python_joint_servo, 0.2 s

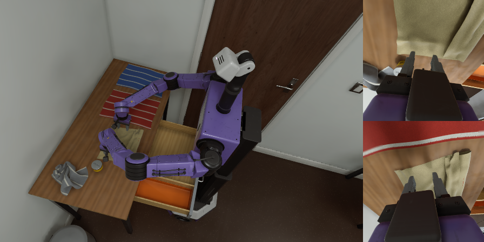R joints 67 11 98 63 36 98 -68, 573 -28 170, 4 0 -100, -100 -1 -4, 46. L joints 97 25 50 77 -58 -64 -26, 573 169 169, 5 0 -100, -100 -1 -5, 44. Torso joints 846. Base. Camera 215 655 1365, 1 -58 -82, -97 -21 14
right.servo_j([1.168, 0.186, 1.712, 1.098, 0.633, 1.709, -1.193])
right.gripper.move(0.046)
left.servo_j([1.699, 0.433, 0.871, 1.351, -1.017, -1.112, -0.449])
left.gripper.move(0.044)
torso.move(0.846)
base.move(0.000, 0.000, 0.000)

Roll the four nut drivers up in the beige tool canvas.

right.servo_j([1.169, 0.185, 1.712, 1.099, 0.629, 1.706, -1.190])
left.servo_j([1.702, 0.435, 0.867, 1.352, -1.019, -1.098, -0.456])
left.gripper.move(0.047)
